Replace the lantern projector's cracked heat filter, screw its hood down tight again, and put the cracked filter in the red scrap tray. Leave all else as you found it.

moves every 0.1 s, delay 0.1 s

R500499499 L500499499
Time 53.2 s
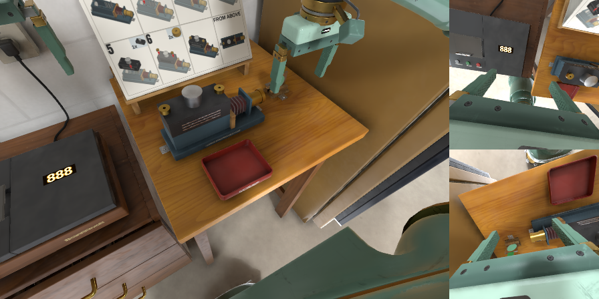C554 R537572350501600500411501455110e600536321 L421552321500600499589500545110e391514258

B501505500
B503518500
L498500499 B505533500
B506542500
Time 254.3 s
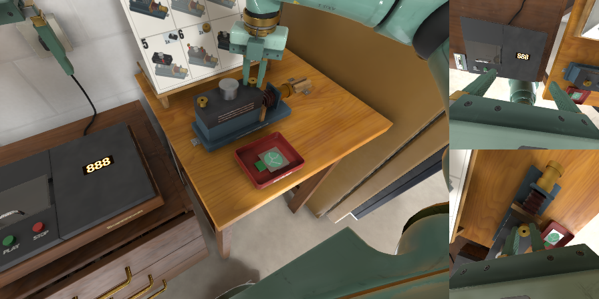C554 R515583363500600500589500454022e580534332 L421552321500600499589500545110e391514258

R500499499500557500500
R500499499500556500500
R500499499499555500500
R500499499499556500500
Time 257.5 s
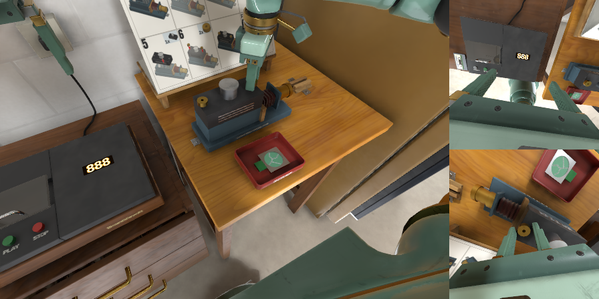C554 R515583363500600500489500401034e580528332 L421552321500600499589500545110e391514259

R500500500501444500500
R501499499501444500500
R500499499501444500500
R500499499501444500500
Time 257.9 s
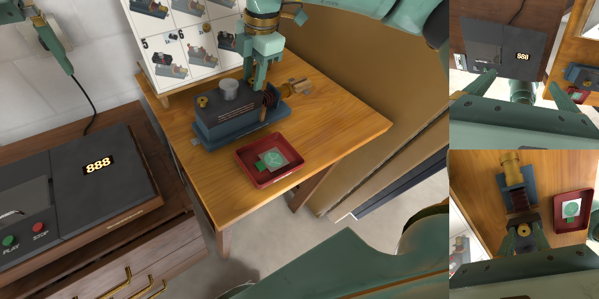C554 R515582363500600500566500425034e580533332 L421552321500600499589500545110e391514258

R500500500501445500500
R500500500500444500500
R500499499500444500500
R500499499501444500500
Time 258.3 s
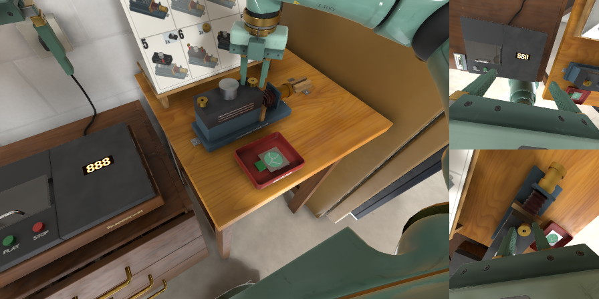C554 R515583363500600500600500499034e579538332 L421552321500600499589500545110e391514258

R500500499501444500500
R501500499501444500500
R501499500501444500500
R500499500500444500500
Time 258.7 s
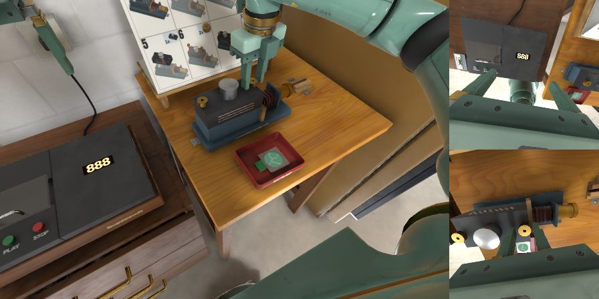C554 R515583363500600500568500573034e578544332 L421552321500600499589500545110e391514258

R500500499500448500466
R500500499500468500500
R500499499500493500500
R500499499500522500500
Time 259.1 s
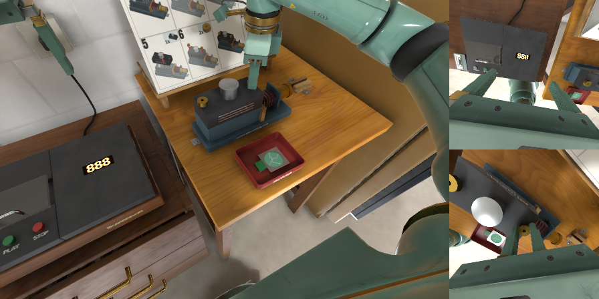C554 R515582363500600500515500599023e577547332 L421552321500600499589500545110e391514258

R500499499500545500500
R500499499500556500500
R500499499499557500500
R500500499499557500500
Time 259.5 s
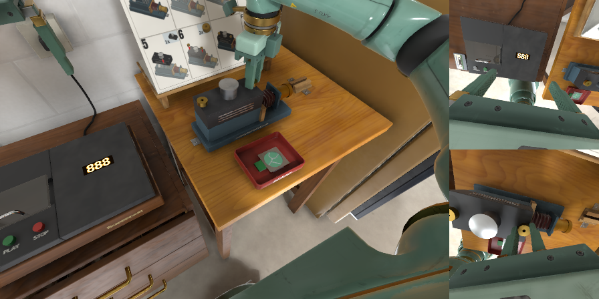C554 R515583363500600500572500570023e579542332 L421552321500600499589500545110e391514258

R500500499500556500500
R500500499500556500500
R500500499499556500500
R500500499499556500500
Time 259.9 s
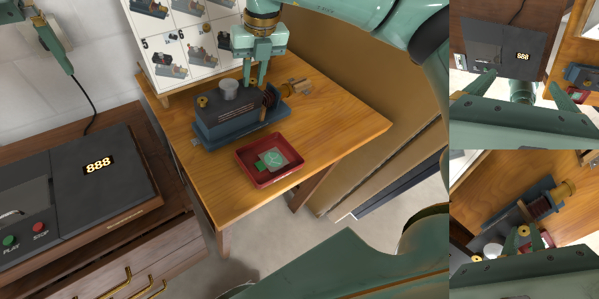C554 R515583363500600500600500494023e580537332 L421552321500600499589500545110e391514258

R500500499499556500500
R500500499500555500500
R500500499500556500500
R500500499499556500500
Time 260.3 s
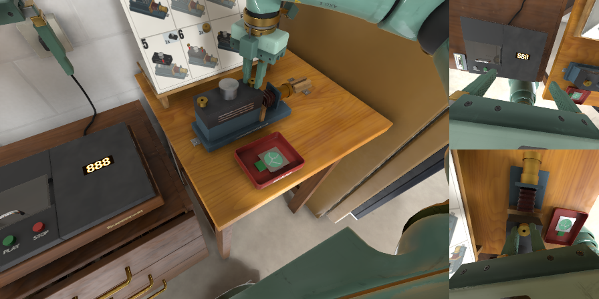C554 R515583363500600500562500422023e580532332 L421552321500600499589500545110e391514258

R500500499499556500500
R500500499499556500500
R500500499499556500500
R500500499499556500500
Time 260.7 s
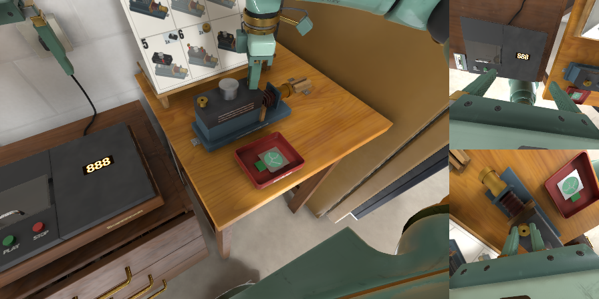C554 R515583363500600500483500401022e580528331 L421552321500600499589500545110e391514258

R500500499499556500500
R500500499500556500500e499486498
R500500499500556501500
R500500498499557501500
